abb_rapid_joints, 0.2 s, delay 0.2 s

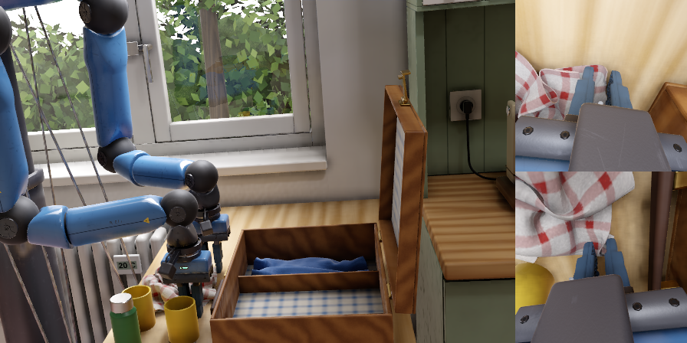R joints -21 -7 102 0 -94 -81, 369 -103 14, 0 0 -100, 98 21 0, 14. L joints -25 -13 107 0 -94 127, 330 102 14, 0 0 -100, 98 21 0, 19. Torso joints 770. Base. Camera 938 -1203 659, -33 90 -28, 95 31 -10
T_ROB_R: MoveAbsJ [-21.0,-7.2,101.6,0.2,-94.3,-81.0], vmax, fine, tool0;
T_ROB_R: g_MoveTo 14.0;
T_ROB_L: MoveAbsJ [-24.5,-12.8,106.6,-0.1,-93.9,126.7], vmax, fine, tool0;
T_ROB_L: g_MoveTo 19.3;
Set_torso [770.4];
Set_base [0.0,0.0,0.0];

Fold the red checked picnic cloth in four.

T_ROB_R: MoveAbsJ [-21.1,-7.9,101.9,0.2,-93.9,-80.9], vmax, fine, tool0;
T_ROB_R: g_MoveTo 8.2;
T_ROB_L: MoveAbsJ [-24.9,-13.2,106.6,-0.1,-93.6,127.1], vmax, fine, tool0;
T_ROB_L: g_MoveTo 13.5;
Set_base [0.0,0.1,0.0];
